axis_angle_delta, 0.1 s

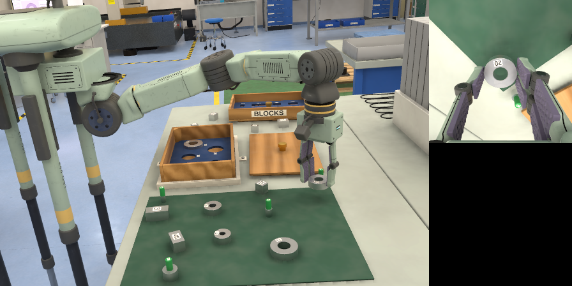R 782 -302 913, 0 0 -100, -76 65 0, 45. Base. Camera 604 -1160 1357, -5 92 -38, 100 3 -8

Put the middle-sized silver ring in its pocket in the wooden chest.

position: -2.5 3.1 3.1; rotation: 0.07 0.88 -0.47 0.1; gripper: 3.5
base: 0.0 0.0 0.0
